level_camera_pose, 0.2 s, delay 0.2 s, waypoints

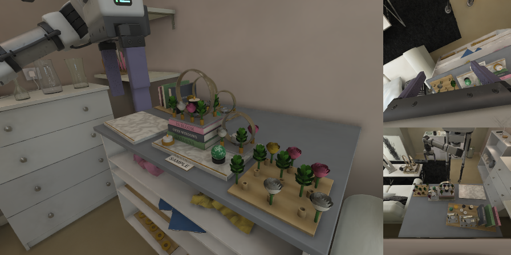R -100 58 280, 0 100 0, -57 0 82, 110. Base. Camera 351, -3 39 92, 100 7 0
R475514320500600500443500582110 B500500500

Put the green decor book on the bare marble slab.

R475511320
